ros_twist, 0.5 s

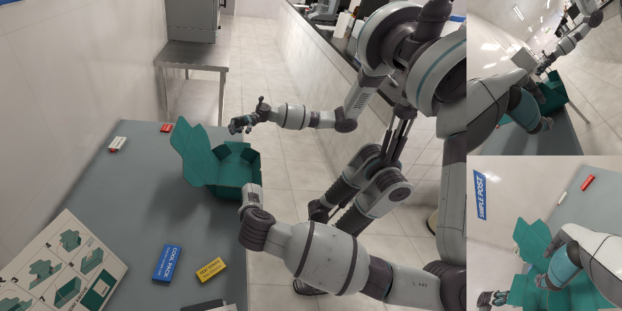R 529 -202 913, 4 100 6, 98 -3 -21, 28, tips 21 24 153, 22 92 155, 9 54 93. L 510 224 890, 13 -44 -89, 3 90 -44, 23, tips 21 -28 154, 22 -88 155, 9 -54 93. Base. Camera 605 800 1575, -4 -78 -63, -100 -1 8

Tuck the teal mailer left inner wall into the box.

right_twist: {linear: {x: 0.000, y: 0.002, z: 0.000}, angular: {x: 0.00, y: 0.00, z: 0.00}}
right_gripper: {position: 0.029}
right_thumb: {thumb_x: 0.000, thumb_y: 0.000, thumb_z: 0.000}
right_index: {index_x: 0.000, index_y: 0.000, index_z: 0.000}
right_middle: {middle_x: 0.000, middle_y: 0.000, middle_z: 0.000}
left_twist: {linear: {x: -0.003, y: 0.000, z: -0.002}, angular: {x: 0.00, y: 0.00, z: 0.00}}
left_gripper: {position: 0.023}
left_thumb: {thumb_x: 0.000, thumb_y: 0.000, thumb_z: 0.000}
left_index: {index_x: 0.000, index_y: 0.000, index_z: 0.000}
left_middle: {middle_x: 0.000, middle_y: 0.000, middle_z: 0.000}
cmd_vel: {linear: {x: 0.000, y: 0.000}, angular: {z: 0.000}}
